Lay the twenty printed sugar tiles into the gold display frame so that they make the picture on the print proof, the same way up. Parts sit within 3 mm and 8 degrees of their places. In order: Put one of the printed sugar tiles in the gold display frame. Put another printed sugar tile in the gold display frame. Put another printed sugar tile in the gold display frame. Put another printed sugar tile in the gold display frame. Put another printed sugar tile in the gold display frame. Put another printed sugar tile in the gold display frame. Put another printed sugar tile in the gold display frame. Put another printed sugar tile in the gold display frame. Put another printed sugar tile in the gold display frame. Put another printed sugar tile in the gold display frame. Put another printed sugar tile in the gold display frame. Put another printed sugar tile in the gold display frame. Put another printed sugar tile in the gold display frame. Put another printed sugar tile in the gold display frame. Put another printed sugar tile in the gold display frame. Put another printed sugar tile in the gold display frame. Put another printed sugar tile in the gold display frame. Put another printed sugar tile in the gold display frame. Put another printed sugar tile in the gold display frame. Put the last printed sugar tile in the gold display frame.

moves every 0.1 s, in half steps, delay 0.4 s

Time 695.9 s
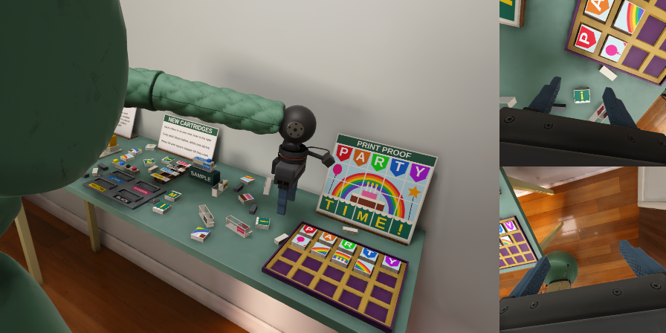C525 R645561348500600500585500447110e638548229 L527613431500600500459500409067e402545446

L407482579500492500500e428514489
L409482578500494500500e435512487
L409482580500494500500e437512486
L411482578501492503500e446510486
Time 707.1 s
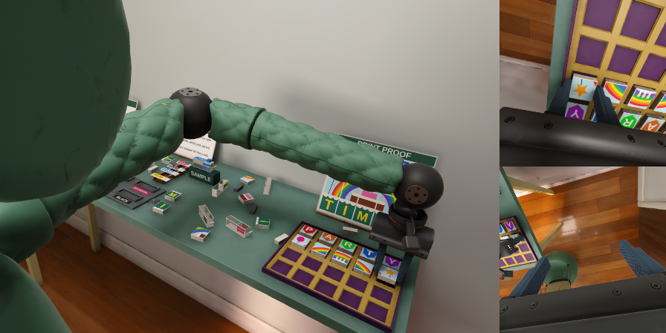C525 R645561348500600500585500447110e638547229 L583627385500600500415500552035e466556432

hold
hold
hold
hold
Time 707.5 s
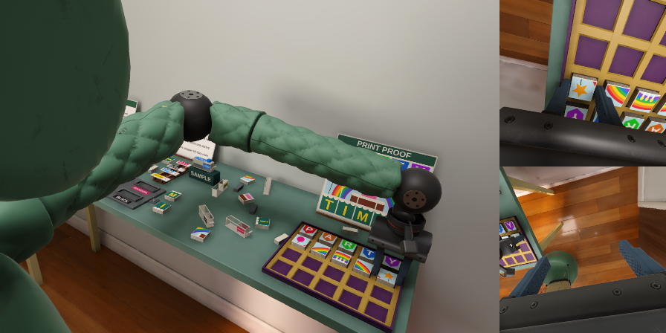C525 R645561348500600500585500447110e638547229 L582629385500600500415500552039e466558432

hold
L498470499e508488494
L493448502e501478496
L474452515501494498500e481480506
L449478534500486500508e458496520
L426492554500482500500e433502531
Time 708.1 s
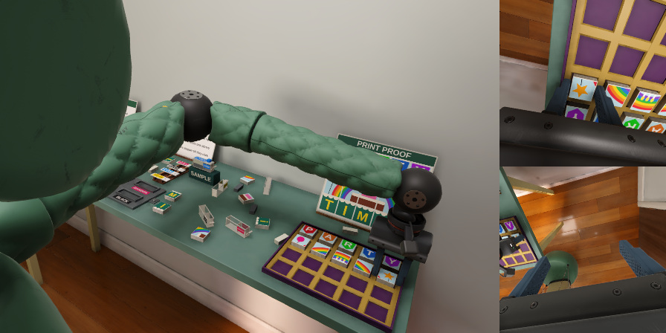C525 R645561348500600500585500447110e638547229 L583628385500600500415500552039e466558432

L409494565500480500500e417506536
L402494569500478500500e404502536
L399494572500478500500e403502532
L401492571500478500500e403504527
